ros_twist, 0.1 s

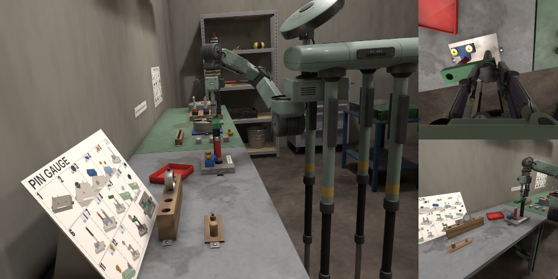R 524 -59 228, 0 0 -100, -13 -99 0, 39. Base. Camera 451 1287 446, 8 -97 -25, -100 -6 -7

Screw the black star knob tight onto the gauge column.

twist: {linear: {x: 0.004, y: 0.002, z: 0.000}, angular: {x: 0.02, y: 0.00, z: -2.24}}
gripper: {position: 0.030}
cmd_vel: {linear: {x: 0.000, y: 0.000}, angular: {z: 0.00}}
